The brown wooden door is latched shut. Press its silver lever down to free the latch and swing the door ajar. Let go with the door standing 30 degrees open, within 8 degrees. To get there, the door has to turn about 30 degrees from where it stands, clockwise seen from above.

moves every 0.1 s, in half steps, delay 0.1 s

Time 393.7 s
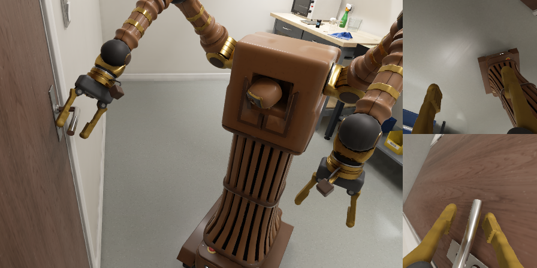C531 R426597398463570439428437472045e480521494 L577621369500600500414500551100e618517417

R504498503500500500460
R504498503500500500460
R504498503500500500460
hold
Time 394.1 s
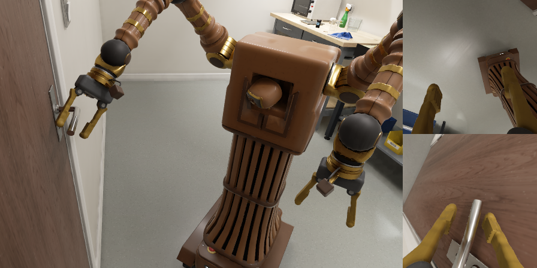C531 R426597398463570439428437472045e480521494 L577621369500600500414500551100e618517417

hold
R504498503500500502463
hold
hold
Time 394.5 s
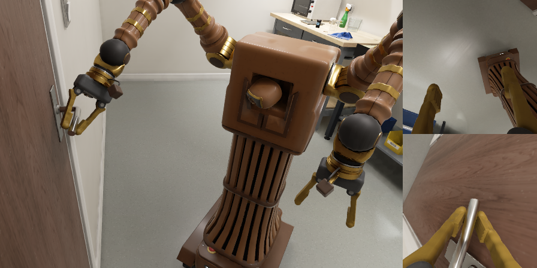C531 R425597398463570439428437472013e480521494 L577621368500600500414500551100e618517417

R511498506500498500500
R513498506e473532488
R515498506e464534495
Re458538498
